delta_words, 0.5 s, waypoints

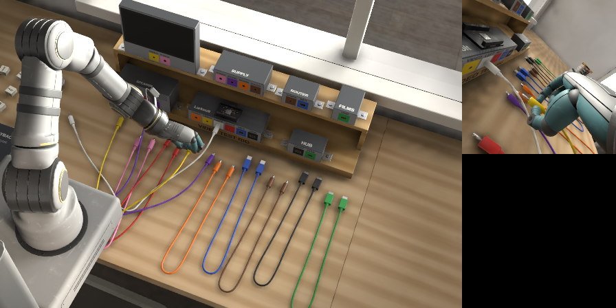R -44 1319 896, 27 96 -2, 89 -26 -37, 1, tips 14 29 90, 15 46 92, 6 38 52. Base. Camera 2160, 3 83 56, 100 -4 0

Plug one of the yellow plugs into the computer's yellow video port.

R right 2 down 7 away 5 tipaway 0 close 1t501510495i502490494m500500500 B500500500
